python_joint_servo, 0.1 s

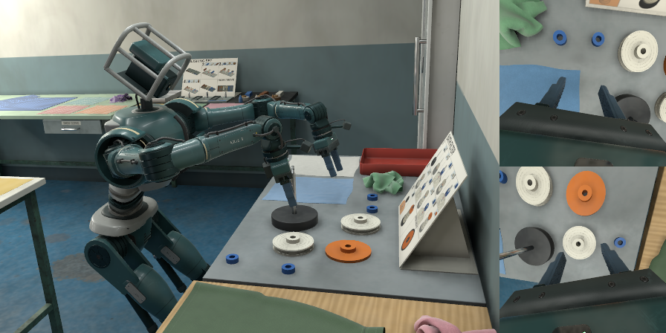R joints 107 46 -96 93 98 -80 31, 536 -203 174, 23 14 -96, 28 -96 -8, 66. L joints 92 34 -86 78 81 -78 35, 615 175 123, 33 -9 -94, -17 -98 3, 62. Torso joints 281. Base. Camera 823 -1546 712, -27 91 -31, 96 27 -6
right.servo_j([1.869, 0.802, -1.679, 1.623, 1.711, -1.400, 0.543])
right.gripper.move(0.066)
left.servo_j([1.611, 0.594, -1.498, 1.357, 1.417, -1.366, 0.606])
left.gripper.move(0.062)
torso.move(0.281)
base.move(0.000, 0.000, 0.000)

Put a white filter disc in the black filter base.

right.servo_j([1.834, 0.874, -1.662, 1.714, 1.663, -1.290, 0.466])
left.servo_j([1.586, 0.590, -1.517, 1.346, 1.351, -1.206, 0.559])
